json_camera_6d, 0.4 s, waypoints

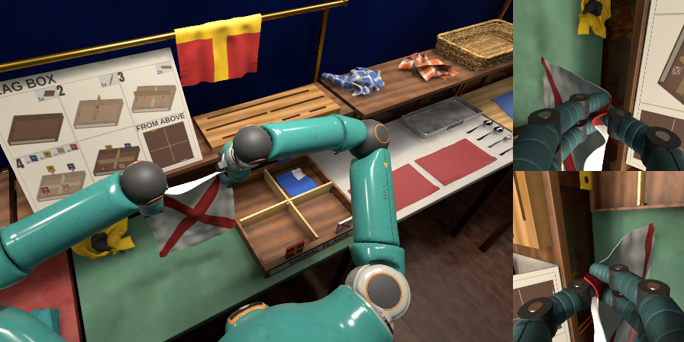R -77 3 816, -29 22 93, 38 92 -10, 0, tips 0 -4 145, 12 0 146, -12 2 146. L -249 66 749, -29 20 94, -37 -92 8, 0, tips 0 6 146, 12 1 145, -12 -1 147. Base. Camera 1795, 2 -70 -71
{"right": {"position": [-0.077, 0.003, 0.816], "rotation": [0.878, -0.324, 0.352, 0.378, 0.921, -0.095], "gripper": 0.000, "thumb": [0.000, -0.004, 0.145], "index": [0.012, 0.000, 0.146], "middle": [-0.012, 0.002, 0.146]}, "left": {"position": [-0.249, 0.066, 0.749], "rotation": [-0.882, 0.329, -0.337, -0.374, -0.924, 0.079], "gripper": 0.000, "thumb": [0.000, 0.006, 0.146], "index": [0.012, 0.001, 0.145], "middle": [-0.012, -0.001, 0.147]}, "base": [0.000, 0.000, 0.000]}

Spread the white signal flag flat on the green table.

{"right": {"position": [-0.077, 0.003, 0.817], "rotation": [0.879, -0.320, 0.355, 0.372, 0.924, -0.090], "gripper": 0.000, "thumb": [0.000, 0.023, 0.127], "index": [0.012, -0.022, 0.133], "middle": [-0.012, -0.019, 0.134]}, "left": {"position": [-0.249, 0.065, 0.749], "rotation": [-0.882, 0.327, -0.339, -0.372, -0.925, 0.076], "gripper": 0.000, "thumb": [0.000, -0.022, 0.127], "index": [0.012, 0.021, 0.133], "middle": [-0.012, 0.022, 0.133]}, "base": [0.004, 0.027, 0.000]}
